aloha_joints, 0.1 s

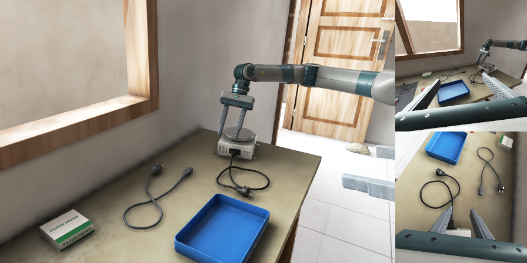R joints 71 80 -67 94 -79 71 -44, 595 -535 134, 33 31 -89, 81 -58 9, 55. L joints 39 18 0 130 -101 88 1, 557 82 320, 39 -89 -25, -90 -43 12, 128. Torso joints 649. Camera 980 454 563, -24 -90 -37, -97 24 3
[0.680, 0.321, -0.003, 2.271, -1.771, 1.539, 0.010, 1.00, 1.235, 1.397, -1.162, 1.632, -1.375, 1.248, -0.775, 0.43, 0.649]

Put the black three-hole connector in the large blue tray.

[0.680, 0.321, -0.003, 2.271, -1.771, 1.538, 0.010, 1.00, 1.279, 1.317, -1.197, 1.629, -1.518, 1.443, -0.713, 0.40, 0.649]
